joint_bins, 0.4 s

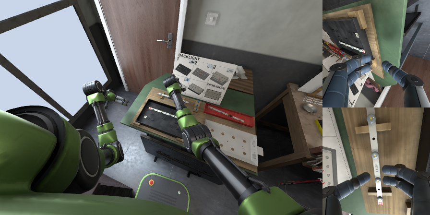R joints -32 45 52 -30 -61 -136, 712 113 895, 10 -1 -100, -99 9 -10, 21, tips 0 -19 130, 12 19 131, -12 19 131. L joints 38 14 109 16 -101 -127, 511 404 943, 29 -63 -72, 33 77 -55, 22, tips 0 20 146, 12 -19 146, -12 -19 146. Torso joints 605. Base. Camera 103 24 1601, 55 17 -82, 29 -96 0

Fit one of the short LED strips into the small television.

128 129 114 124 139 136 29 128 132 128 128 124 128 128 124 128 128 128 128 128 128 128 44 128 128 128 128 128 128 128 128 128 128 128 128 128
